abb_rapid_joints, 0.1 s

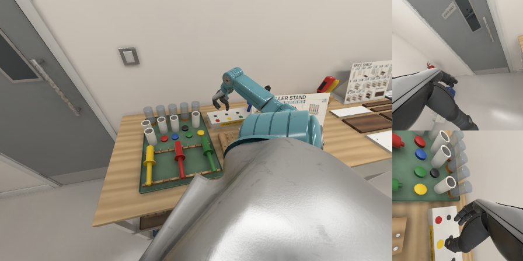R joints -25 59 45 91 52 -78 -18, 279 -685 161, -31 -25 -92, 94 -19 -27, 46, tips 15 17 124, 21 77 126, 4 77 126. L joints 104 56 -50 98 78 -109 35, 458 334 529, 0 0 -100, -100 0 0, 96, tips 15 12 123, 21 -106 124, 4 -106 125. Torso joints 419. Base. Head -58 46. Camera 78 -69 618, 37 -59 -72, -85 -53 0
T_ROB_R: MoveAbsJ [-24.7,58.6,45.0,91.0,51.6,-77.8,-17.7], vmax, fine, tool0;
T_ROB_R: g_MoveTo 45.8;
T_ROB_R: Set_thumb [15.0,16.5,124.4];
T_ROB_R: Set_index [21.0,77.2,125.7];
T_ROB_R: Set_middle [3.6,77.4,125.7];
T_ROB_L: MoveAbsJ [104.4,55.9,-50.2,97.8,77.8,-109.3,34.9], vmax, fine, tool0;
T_ROB_L: g_MoveTo 96.0;
T_ROB_L: Set_thumb [15.1,12.0,123.1];
T_ROB_L: Set_index [21.2,-105.7,124.2];
T_ROB_L: Set_middle [4.1,-106.2,125.3];
Set_torso [419.4];
Set_base [0.0,0.0,0.0];
Set_head [-58.1,45.8];

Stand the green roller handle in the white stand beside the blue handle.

T_ROB_R: MoveAbsJ [-24.5,56.5,46.9,91.9,59.5,-79.5,-24.3], vmax, fine, tool0;
T_ROB_R: g_MoveTo 46.5;
T_ROB_R: Set_thumb [15.0,15.5,124.4];
T_ROB_R: Set_index [20.9,77.1,125.6];
T_ROB_R: Set_middle [3.7,77.2,125.6];
Set_base [-0.1,-0.1,0.0];
